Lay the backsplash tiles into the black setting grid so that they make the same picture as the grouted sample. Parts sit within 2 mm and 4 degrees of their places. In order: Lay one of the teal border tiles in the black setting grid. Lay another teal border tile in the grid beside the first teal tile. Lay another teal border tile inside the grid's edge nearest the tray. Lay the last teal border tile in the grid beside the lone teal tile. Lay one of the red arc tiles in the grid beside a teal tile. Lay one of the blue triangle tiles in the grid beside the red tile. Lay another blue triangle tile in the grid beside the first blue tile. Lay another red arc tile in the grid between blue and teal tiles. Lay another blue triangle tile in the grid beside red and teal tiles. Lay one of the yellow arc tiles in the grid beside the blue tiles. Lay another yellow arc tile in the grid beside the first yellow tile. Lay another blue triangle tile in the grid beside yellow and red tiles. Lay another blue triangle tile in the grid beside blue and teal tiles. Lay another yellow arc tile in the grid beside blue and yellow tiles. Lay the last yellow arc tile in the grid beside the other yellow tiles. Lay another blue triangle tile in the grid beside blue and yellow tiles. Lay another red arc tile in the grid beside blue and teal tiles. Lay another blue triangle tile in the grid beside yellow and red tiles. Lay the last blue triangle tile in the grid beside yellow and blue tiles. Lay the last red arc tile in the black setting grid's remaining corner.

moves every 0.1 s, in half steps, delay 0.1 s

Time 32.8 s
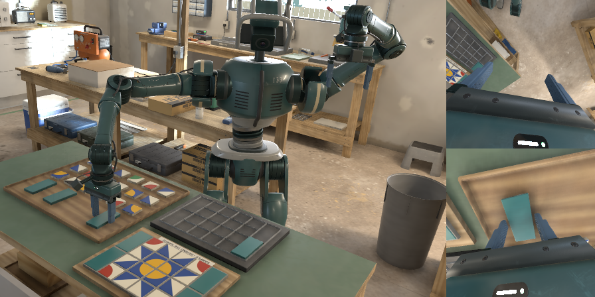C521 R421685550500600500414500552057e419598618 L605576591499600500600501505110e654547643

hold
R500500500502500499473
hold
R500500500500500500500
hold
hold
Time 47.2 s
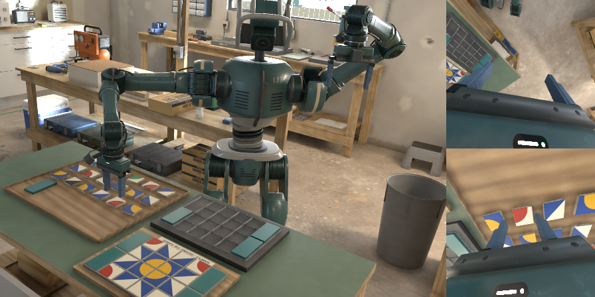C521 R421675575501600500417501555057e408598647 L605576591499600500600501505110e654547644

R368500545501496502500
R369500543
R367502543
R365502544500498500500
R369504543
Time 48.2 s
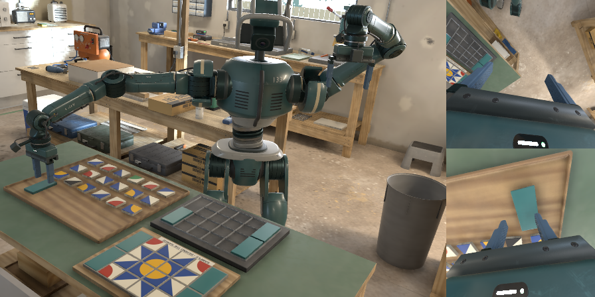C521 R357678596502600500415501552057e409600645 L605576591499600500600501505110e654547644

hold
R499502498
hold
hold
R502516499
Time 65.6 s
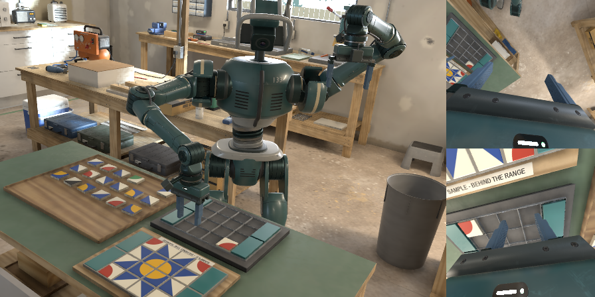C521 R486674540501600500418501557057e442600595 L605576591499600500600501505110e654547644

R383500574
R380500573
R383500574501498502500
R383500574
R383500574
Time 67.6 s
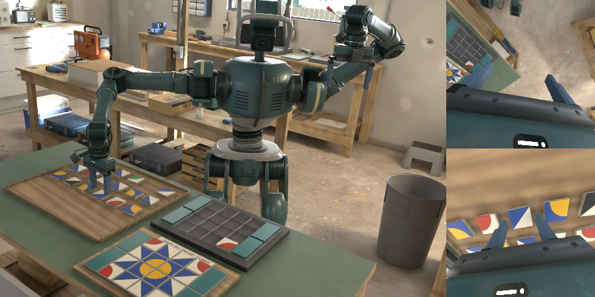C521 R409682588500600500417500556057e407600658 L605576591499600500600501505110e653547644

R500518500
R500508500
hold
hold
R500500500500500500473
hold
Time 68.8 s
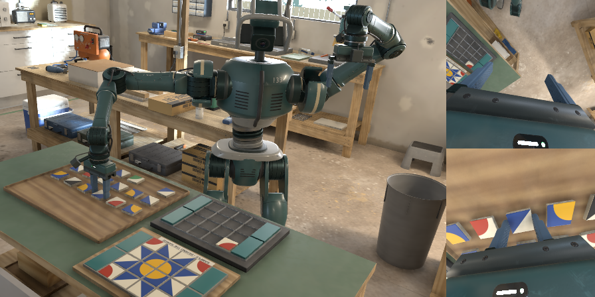C521 R409685588500600500417500556047e407600657 L605576591499600500600501505110e653547644

R539452475500492500500
R568446458500480500500
R597456439500464500500
R612474429500450500500
R622490426502444499500
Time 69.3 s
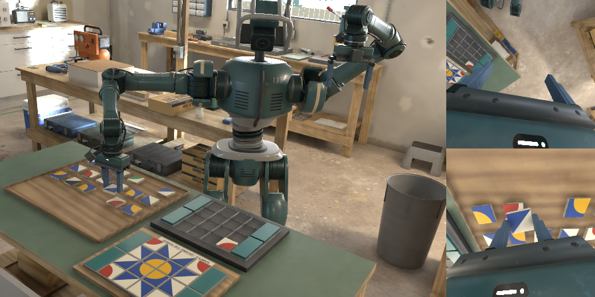C521 R425674578500600500408500540047e408599651 L605576591500600500600500505110e653547644

R620498427501444497500e528492393 Le499500498
R622500426499442498500e539490388
R619500425497442499500e549492389
R620500427500442500500
R620500427499442498500
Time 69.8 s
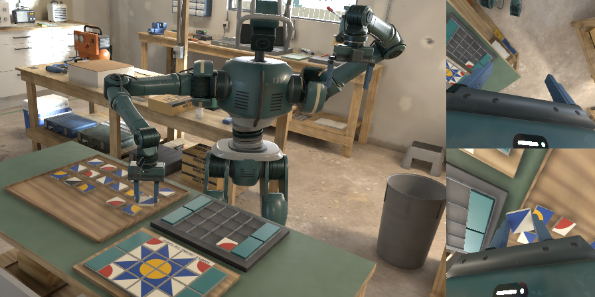C521 R456673559500600500401500489047e416598623 L605576591500600500600500505110e653547644

R622500426499442498500
R620502427499444498500
R619502425498444501500
R617506426498444501500
R611514432497446499500
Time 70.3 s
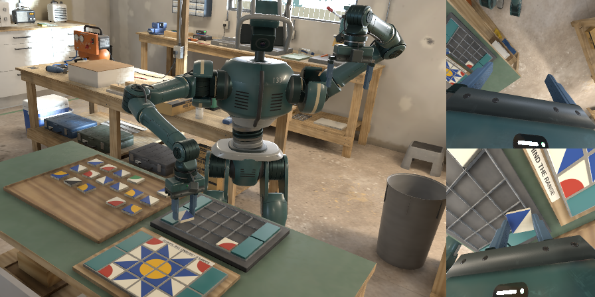C521 R488674540500600501419500441047e438600598 L605576591500600500600500505110e653547644

R603520438499450498500
R572522456499464498500
R542518472498480501500
R513510486
R503502496
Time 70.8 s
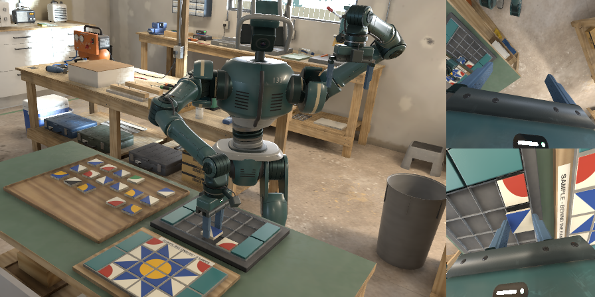C521 R507678528500600500443500418047e461605586 L605576591500600500600500505110e653547644

hold
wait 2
R500500500
R500504500
R502514499
R502520499
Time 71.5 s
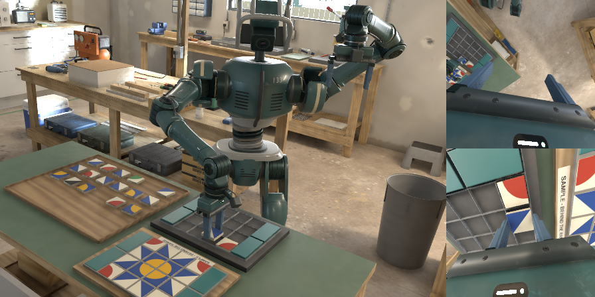C521 R507679528500600500442500418047e462605586 L605576591499600500600501505110e653547644

R500520500
R500512500
hold
R500500500
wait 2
R500500500500500500510
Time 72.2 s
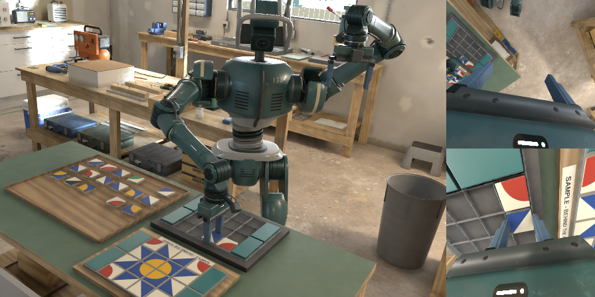C521 R508682528500600500442500418047e463607586 L605576591499600500600501505110e653547644

hold
hold
hold
R497496504
R495486507e489484501
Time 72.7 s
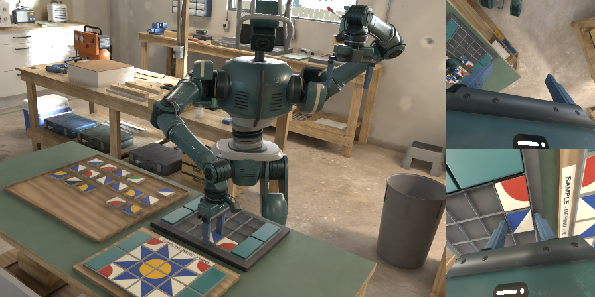C521 R508682528500600500442500418057e463607586 L605576591499600500600501505110e653547644

R482474527
R466466556
R447468586502502499500
R437478604
R431490616501504502500
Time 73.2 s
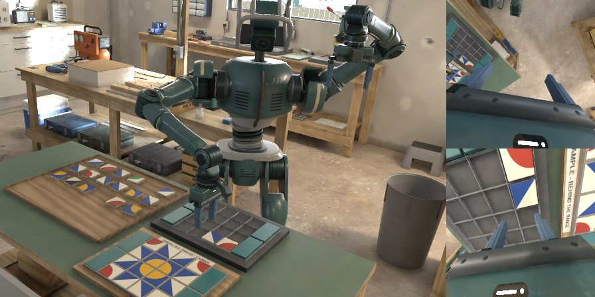C521 R499675541500600500442500419057e450601590 L605576591499600500600501505110e653547644

R431496619501504502500
R431500619502504499500
R430500617e414494591
R430502617502504499500e421496601
R430504617e429500611
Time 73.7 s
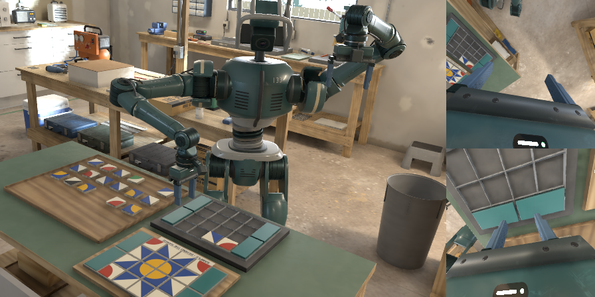C521 R481675571500600500440500420057e424598611 L605576591499600500600501505110e653547644

R430510617501504502500
R436518607
R448522587503502501500
R466520556
R482514530
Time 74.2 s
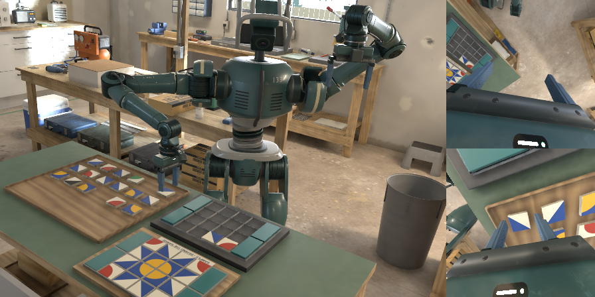C521 R465678598500600500437500422057e410600640 L605576591499600500600501505110e654547644

hold
hold
hold
R500514500
R500528500
R501530502
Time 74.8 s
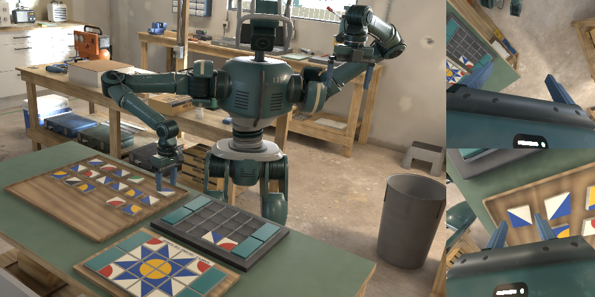C521 R464680600500600500437500422057e409600644 L605576591499600500600501505110e654547644

R502518499
R500508500
hold
hold
R500500500498500501473
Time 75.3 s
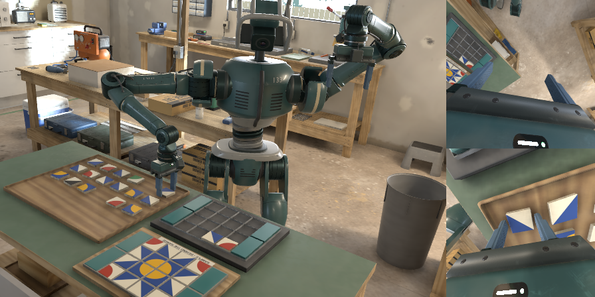C521 R464685600500600501437500422057e409601642 L605576591499600500600501505110e654547644

hold
hold
hold
hold
hold
R501484497
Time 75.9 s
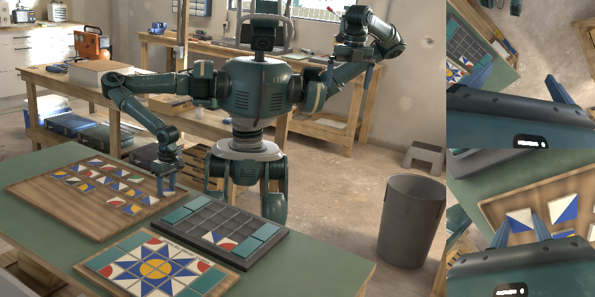C521 R464685600499600500437500422047e409601642 L605576591499600500600501505110e654547644

R506468490
R518452466
R530448440
R542458415502498499500e527484412
R550476400e540484394
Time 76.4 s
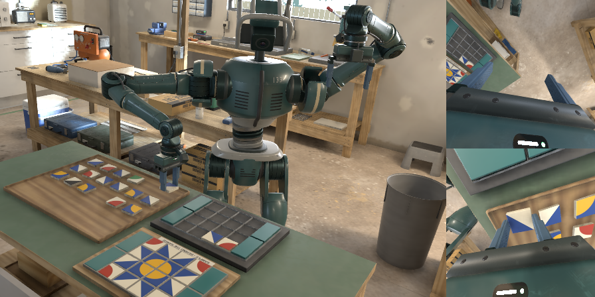C521 R468675591500600500437500422047e410600637 L605576591500600500600500505110e654547644

R552490395500496500500e552486395
R553498397
R553500394497496499500
R553502397
R552502395500496500500
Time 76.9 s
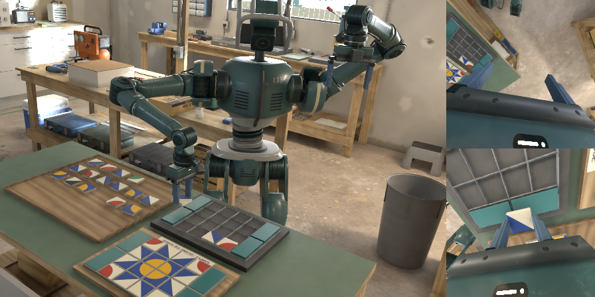C521 R482673564500600500440500420047e424597611 L605576591500600500600500505110e654547644

R552506395500496500500
R550514400498496501500e582510436
R544522410e580514445
R531524434498498501500
R517520462
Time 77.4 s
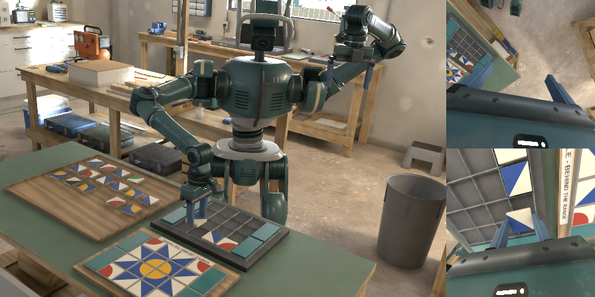C521 R495676539499600501442500418047e445600593 L605576591500600500600500505110e654547644

R505512484
hold
hold
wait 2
R498508501
R498516501
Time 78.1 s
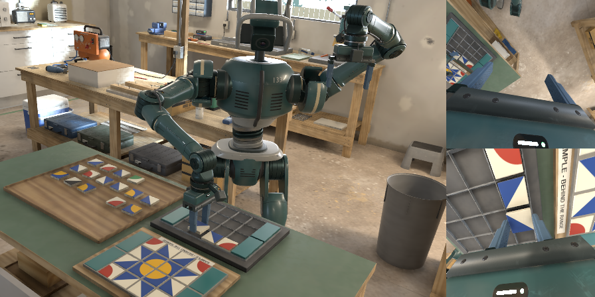C521 R497678536499600500442500418047e450602590 L605576591499600500600501505110e654547644

R498520501
R500518500
hold
hold
hold
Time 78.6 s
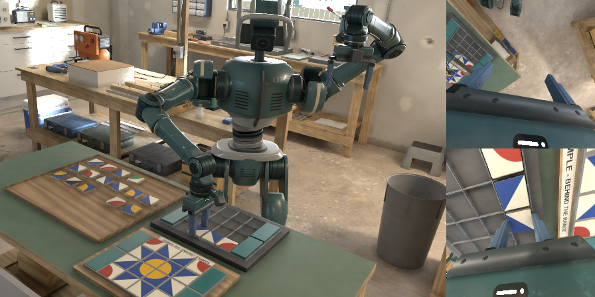C521 R496682536499600500442500418047e450604590 L605576591499600500600501505110e654547644

R500500500500500500510
hold
hold
hold
R496496502
R493486504
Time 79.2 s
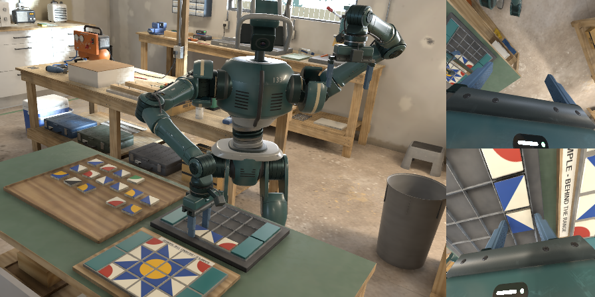C521 R496682536499600500442500418057e450604590 L605576591499600500600501505110e654547644

R474474515500490500500
R443466534500474500500
R413470549500454500500
R395480558502438499500
R387490565502428499500
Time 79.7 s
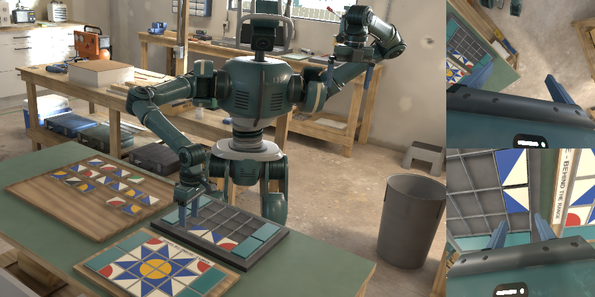C521 R486676542499600500458499409057e439600597 L605576591499600500600501505110e654547644

R386496567502424499500
R383500569500422500500
R384502567500422500500
R384502567502422499500
R384504568503422501500
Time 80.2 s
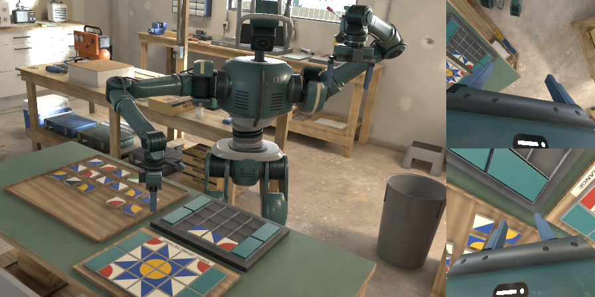C521 R456675559500600499523499403057e417599621 L605576591499600500600501505110e654547644

R388510566501424502500
R394518561500428500500
R413520549500442500500
R444518531500464500500
R472512516501482502500
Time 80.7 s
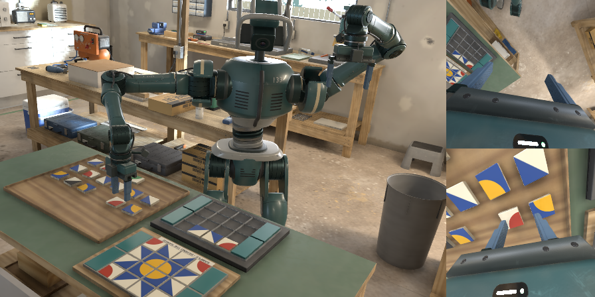C521 R428678575500600500576499435057e409600644 L605576591499600500600501505110e654547644

R489506505
hold
hold
R502500499
hold
R502502499
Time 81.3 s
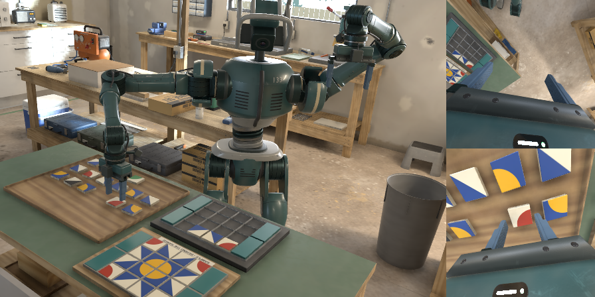C521 R425680577500600500581500441057e408600646 L605576591499600500600501505110e654547644

R500516500
R501530502
R501528502
R500518500
R500508500
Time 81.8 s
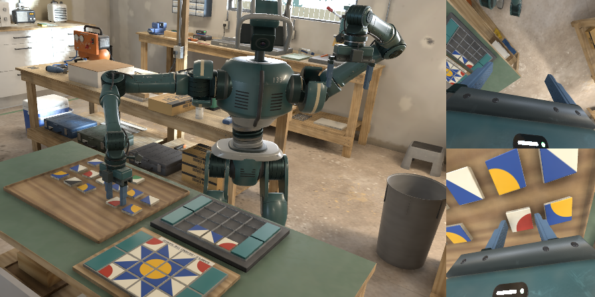C521 R425684577500600500581500441057e409600645 L605576591499600500600501505110e654547644

hold
hold
R500500500499500498473
hold
hold
hold
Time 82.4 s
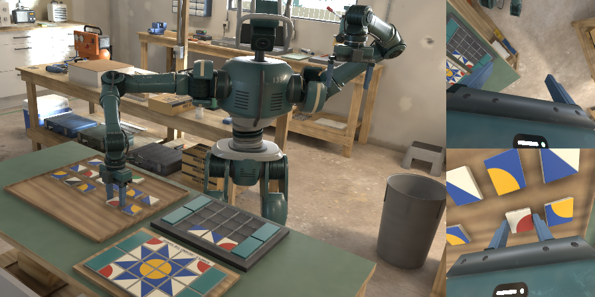C521 R425685577500600500581499441048e409601645 L605576591499600500600501505110e654547644

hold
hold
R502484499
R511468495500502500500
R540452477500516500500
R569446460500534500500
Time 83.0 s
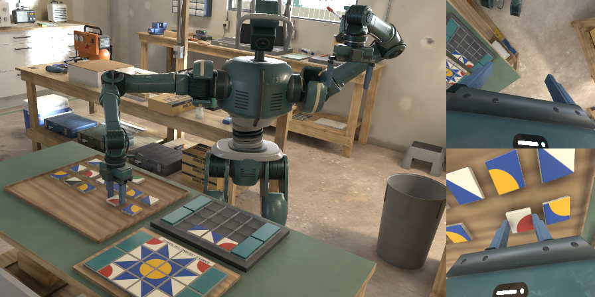C521 R426682577500600500581499441047e408600645 L605576591499600500600501505110e654547644

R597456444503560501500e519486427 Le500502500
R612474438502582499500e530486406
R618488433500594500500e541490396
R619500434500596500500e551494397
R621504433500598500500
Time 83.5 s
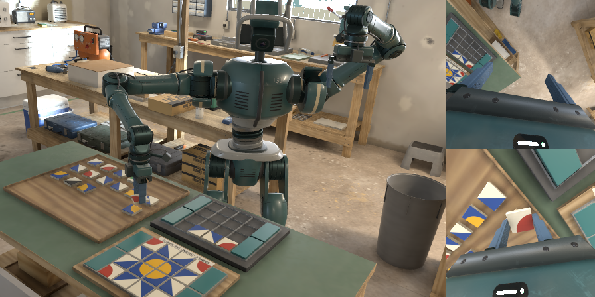C521 R450673563500600501536501407048e415598626 L605576591500600500600500505110e653547643

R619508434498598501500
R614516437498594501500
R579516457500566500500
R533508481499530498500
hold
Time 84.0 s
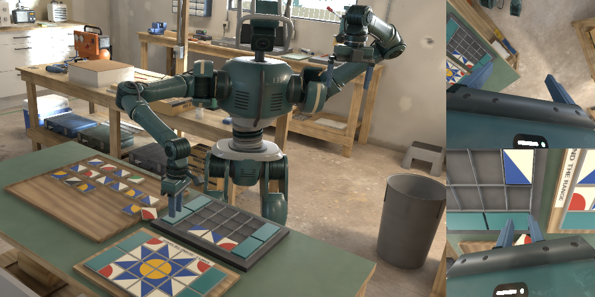C521 R479676548499600501459501409030e432599602 L605577591499600500600501505110e653547643

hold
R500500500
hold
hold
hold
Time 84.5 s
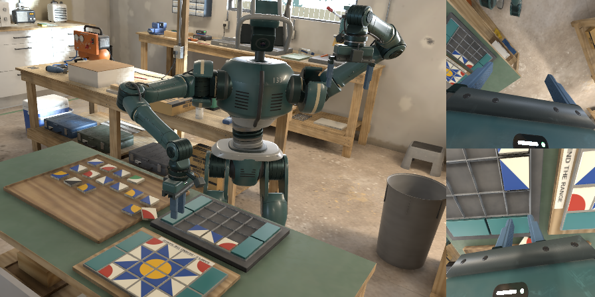C521 R479676547500600500457500410030e432599602 L605576591499600500600501505110e653547643

R500500500500500500527
hold
hold
hold
hold
hold
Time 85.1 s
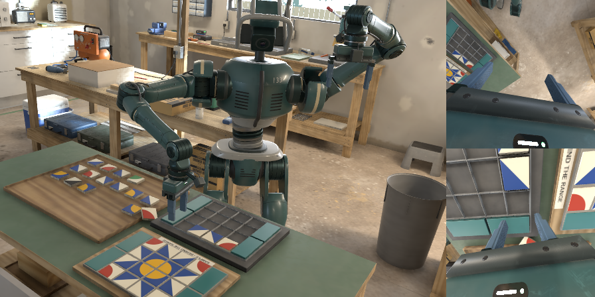C521 R479676547500600500457500410057e432599602 L605576591499600500600501505110e653547643

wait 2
R484496508503516505500
R466492517508536512500
R441488530512558523500
R423488539513572529500
R414496542511578535500
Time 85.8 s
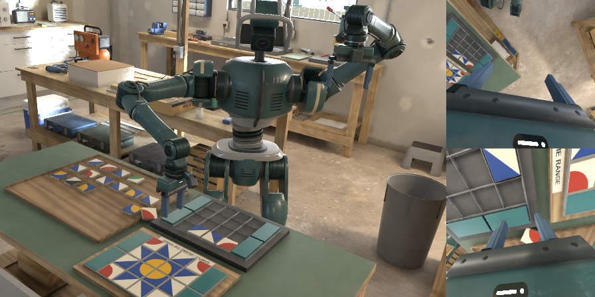C521 R473674550493600506437500422057e431598603 L605576591499600500600501505110e653547643

R422506540508572534500
R443510529504550525500
R468510516501526515500
R486506507501510506500
hold
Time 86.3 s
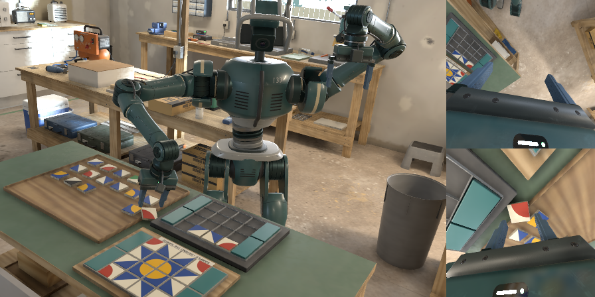C521 R456675559476595519408484463057e428598606 L605576591499600500600501505110e653547643

hold
R500500500500500500500
R500502500
R500510504501500506500
R499520507503500510500
R501530506503500510500
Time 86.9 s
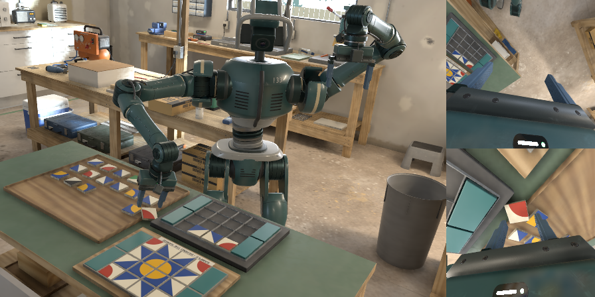C521 R455676559474594520408482465057e429598606 L605576591499600500600501505110e653547643

R499532503e513508486
R501528502
R501518502
hold
hold
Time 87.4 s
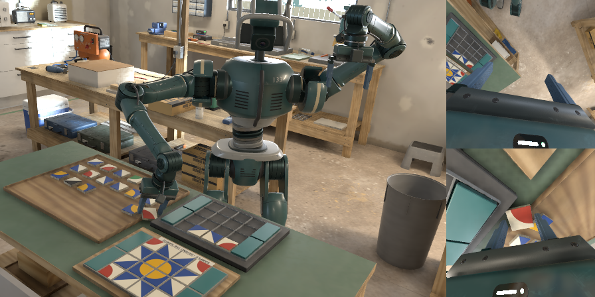C521 R455683560470593522409479464057e431600603 L605576591499600500600501505110e654547643

R499500498500500500473
hold
R500500500
hold
hold
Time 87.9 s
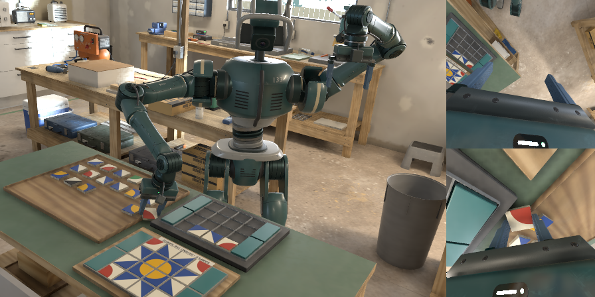C521 R455683560470593522409479464047e431601603 L605576591499600500600501505110e654547643

hold
R500486500
R500472500
R504456498
R509452495
R527462486500502500500
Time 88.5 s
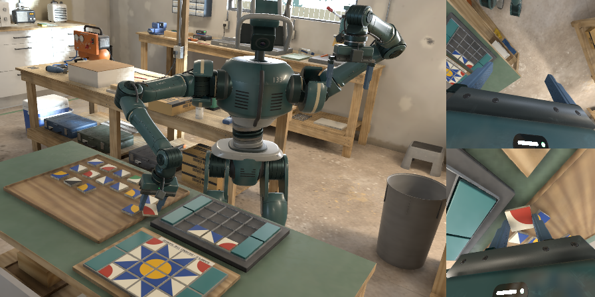C521 R455678560470593521409479464047e430599604 L605576591499600500600501505110e654547643

R544478477497508499500
R560490469487528496500
R569500464474550493500
R575506462465572489500
R577510461464584482500e507506492
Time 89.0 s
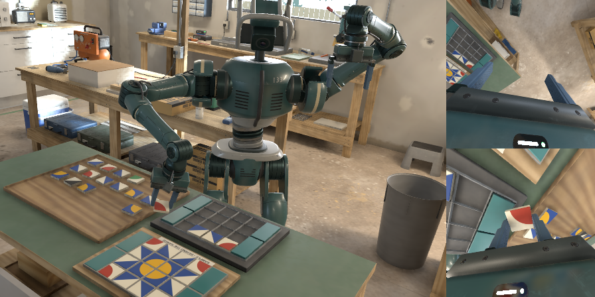C521 R467673554476595518404479485047e435597600 L605576591499600500600501505110e654547643

R573516463467588479500e506506495
R566522466474582480500e508512494
R546522476483556484500e504518498
R528518485491532491500
R512510494495512496500
